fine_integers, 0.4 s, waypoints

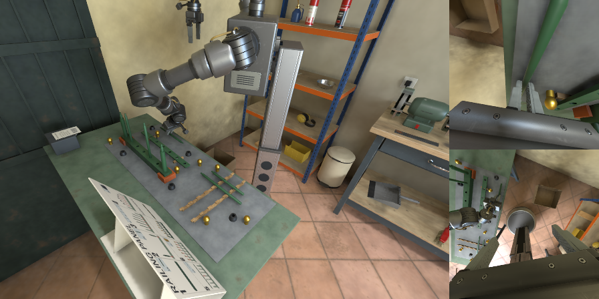R 361 -139 506, 0 0 -100, 0 -100 0, 110. L 474 35 21, 48 -30 -83, 54 84 0, 11. Base. Camera -37 1026 710, 14 -79 -60, -98 -21 6
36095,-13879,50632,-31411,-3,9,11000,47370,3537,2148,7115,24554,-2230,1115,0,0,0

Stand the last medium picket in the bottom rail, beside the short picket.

36093,-13856,50635,-31412,-2,8,11000,47595,6644,9496,3857,25858,-4526,0,6,0,-2
